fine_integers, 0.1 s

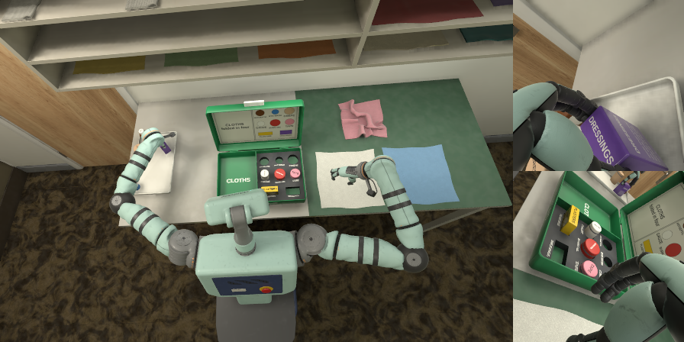R 367 -379 182, 0 0 -100, 46 89 0, 48, tips 13 9 104, 18 69 106, 3 70 105. L 667 430 74, 0 0 -100, -81 -59 0, 57, tips 13 -6 105, 18 -75 105, 4 -75 105. Base. Camera -11 -97 1209, 40 5 -92, -4 -100 -7
36743,-37902,18166,-7373,-30528,12,4816,1279,892,10421,1780,6926,10559,309,7010,10533,66724,42976,7445,-28018,14178,63,5664,1293,-571,10450,1808,-7469,10549,364,-7522,10508,0,0,0

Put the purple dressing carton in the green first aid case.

36735,-37918,18166,-7372,-30527,12,4838,1291,874,10420,1778,6939,10559,311,7024,10536,66748,42934,8010,-28019,14180,66,4169,1386,-1988,10409,1791,-6532,10532,363,-6971,10437,-1,-1,0
